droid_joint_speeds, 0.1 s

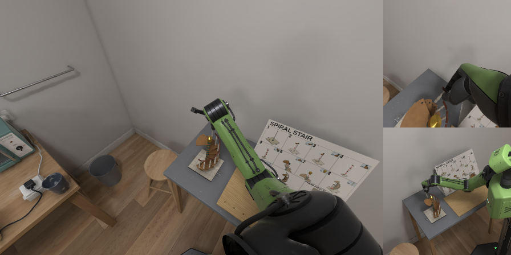R joints 19 30 110 -103 54, 520 -380 259, 7 1 -100, 55 -83 3, 0, tips 15 40 124, 16 55 125, 7 44 68, -10 41 60. Torso joints 829. Base. Head -29 46. Camera 121 -39 785, 61 -33 -72, -48 -88 0

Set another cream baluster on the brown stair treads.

[0.08, 0.01, 0.00, -0.08, -0.04, 1.00, 0.000, 0.000, 0.000, 0.000, 0.000, 0.000, 0.000, 0.000, 0.000, 0.000, 0.000, 0.000, -0.093, 0.000, 0.000, 0.00, 0.00, 0.00]
